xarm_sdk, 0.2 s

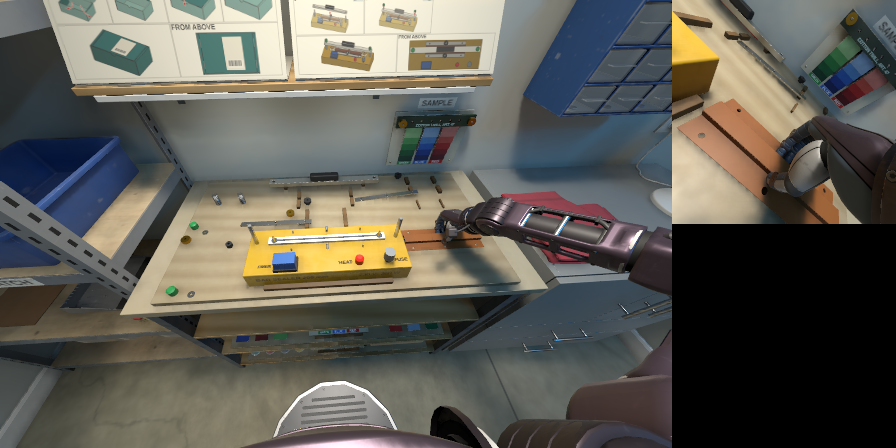R 509 -339 37, -1 -1 -100, 100 4 -1, 21, tips 13 20 105, 17 54 106, 3 54 105, -11 53 102, -24 50 92. Base. Camera 129 -9 544, 66 -4 -75, -7 -100 0
arm.set_servo_cartesian([508.8, -339.0, 37.4, -179.7, 0.4, 92.3])
arm.set_gripper_position(220)
arm.move_thumb(13.1, 20.4, 104.9)
arm.move_index(17.4, 53.9, 105.7)
arm.move_middle(3.2, 53.8, 105.0)
arm.move_ring(-10.7, 52.6, 102.3)
arm.move_little(-23.7, 50.1, 92.0)
base.move(0.0, 0.0, 0.0)

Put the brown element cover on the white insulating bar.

arm.set_servo_cartesian([508.5, -339.0, 56.8, -179.8, 0.4, 92.3])
arm.set_gripper_position(66)
arm.move_thumb(12.8, 28.2, 103.5)
arm.move_index(17.4, 50.3, 104.8)
arm.move_middle(3.3, 52.3, 104.3)
arm.move_ring(-10.3, 50.8, 102.4)
arm.move_little(-23.4, 50.7, 91.9)
base.move(0.0, 0.2, 0.0)
